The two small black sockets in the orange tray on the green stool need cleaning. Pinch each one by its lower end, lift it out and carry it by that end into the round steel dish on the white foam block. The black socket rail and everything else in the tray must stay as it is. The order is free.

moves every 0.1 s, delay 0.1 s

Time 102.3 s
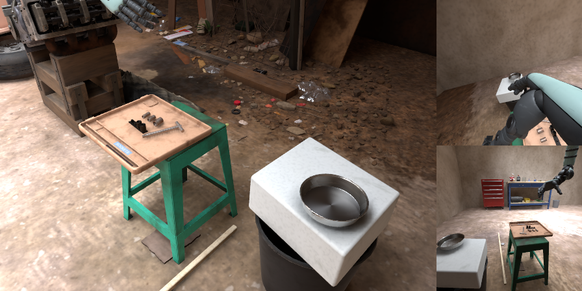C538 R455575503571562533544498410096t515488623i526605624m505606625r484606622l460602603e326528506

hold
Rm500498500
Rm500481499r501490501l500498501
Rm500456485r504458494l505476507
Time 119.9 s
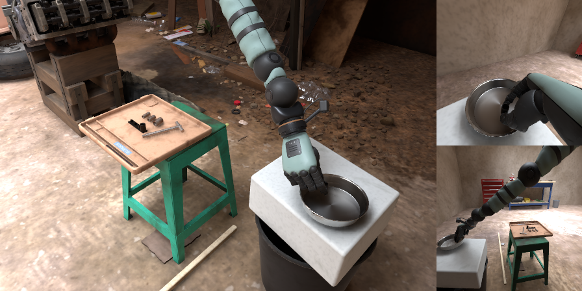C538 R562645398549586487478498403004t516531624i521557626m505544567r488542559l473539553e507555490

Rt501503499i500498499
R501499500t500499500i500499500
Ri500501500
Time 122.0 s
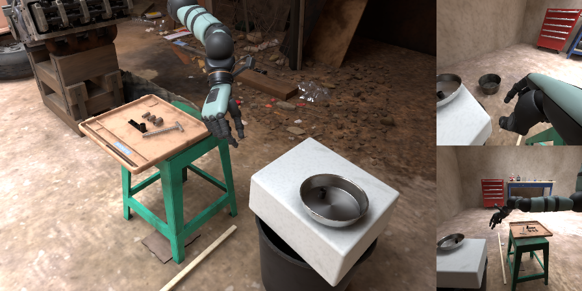C538 R511632430542588476448502415016t515525625i522568626m505544574r489540566l473538559e474583543

R456502528501508501500
R455503528501508501500
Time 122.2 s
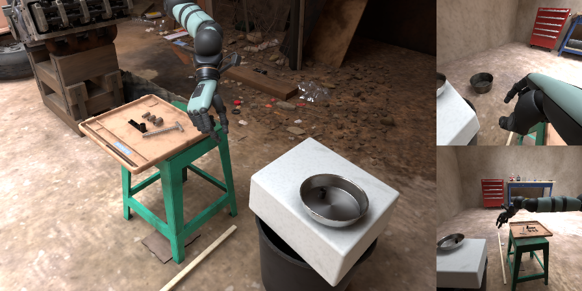C538 R501632436540588474442502418016t515525625i522568626m505544574r489540566l473538559e470583550

R455503528501509501500
R456502528501509501500
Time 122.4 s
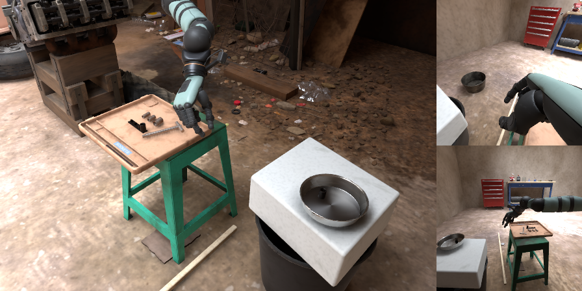C538 R491633442538589473437503422016t515525625i522568626m505544574r489540566l473538559e467583558

R456502528501508501500
R455503528501508500500
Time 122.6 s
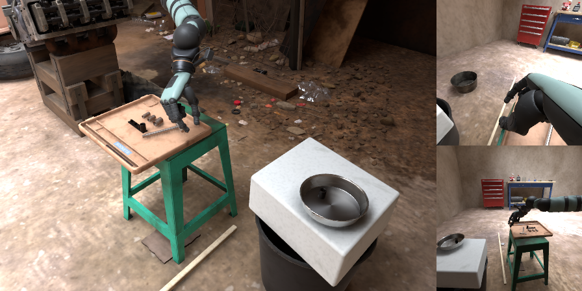C538 R481633449535589471432503427016t515525625i522568626m505544574r489540566l473538559e466582565

R455503528501509500500
R456503527501509501500
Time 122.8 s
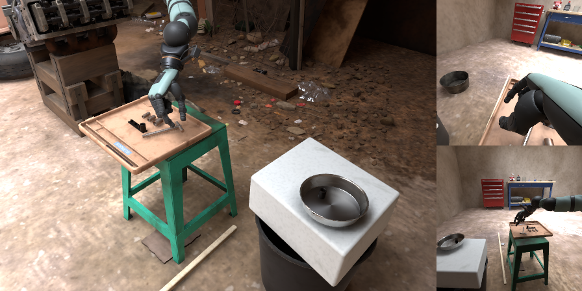C538 R471634455533589470428503431016t515525625i522568626m505544574r489540566l473538559e468580572

R459502526500508501500
R461502524500507501500
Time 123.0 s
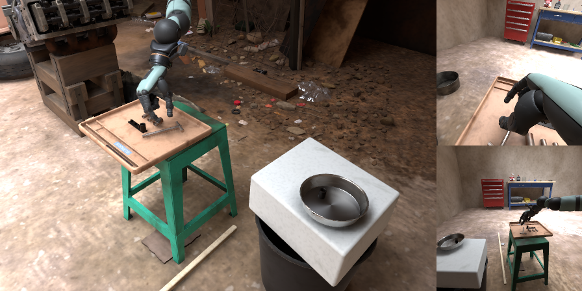C538 R461635461531590468423504436016t515525625i522568626m505544574r489540566l473538559e472578578

R464502523501507501500
R466502521501507501500
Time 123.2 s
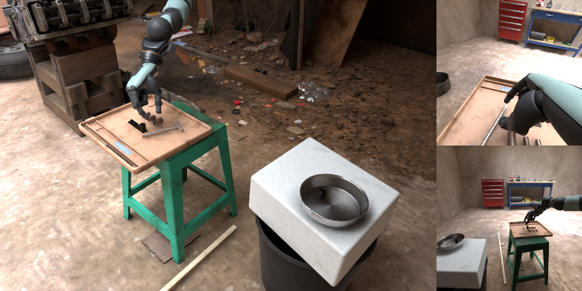C538 R453635467528590467420503440016t515525625i522568626m505544574r489540566l473538559e479577581

R469501518501506500500
R475501515501504500500
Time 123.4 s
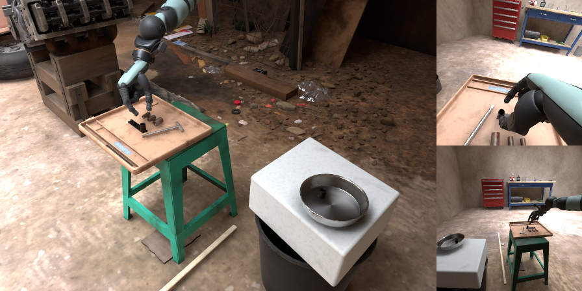C538 R445636471526590466417503445016t515525625i522568626m505544574r489540566l473538559e487576581

R483501511500503500500
hold
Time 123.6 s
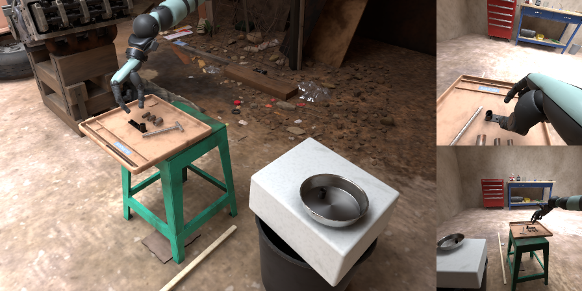C538 R439636475525590466415504447016t515525625i522568626m505544574r489540566l473538559e493576577

hold
hold
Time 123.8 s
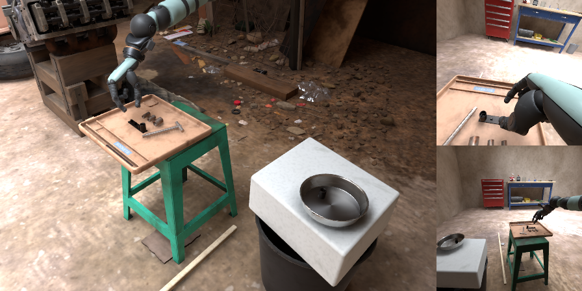C538 R438636476525590465414504449016t515525625i522568626m505544574r489540566l473538559e495576576

R505507494
R511514488500499501500
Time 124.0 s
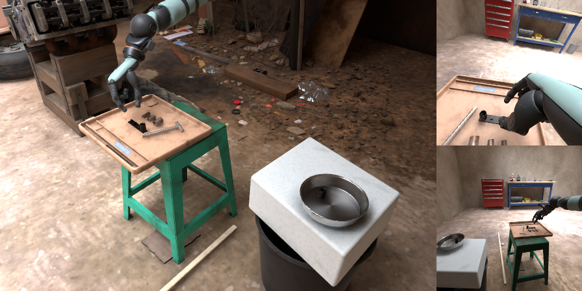C538 R438636476525590465414504449016t515525625i522568626m505544574r489540566l473538559e495576576

R515520483501498501500
R516523482
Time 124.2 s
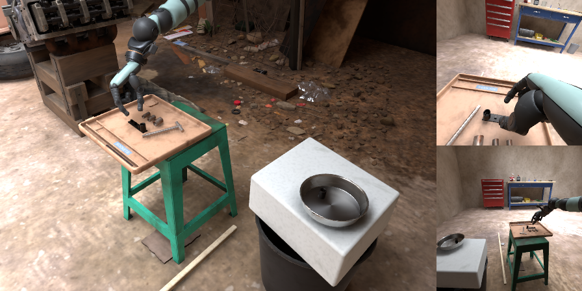C538 R440639474525590465415503448016t515525625i522568626m505544574r489540566l473538559e490576578

R513521485500499501500
R509516491
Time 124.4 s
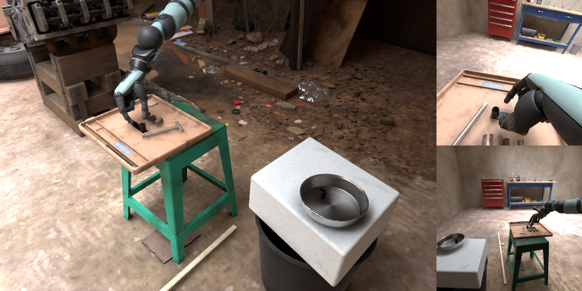C538 R443644470525591466415503447016t515525625i522568626m505544574r489540566l473538559e484577578

R505509496
hold
